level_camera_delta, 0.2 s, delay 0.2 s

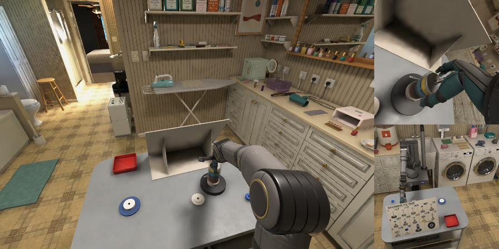R 127 553 552, 0 100 -1, 11 1 99, 72, tips 13 -3 104, 18 81 105, 3 81 105. Base. Camera 1537, 0 51 86, 100 0 0

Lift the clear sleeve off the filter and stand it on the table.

R500500500500500500486t500509500i500492500m500494500 B500500500
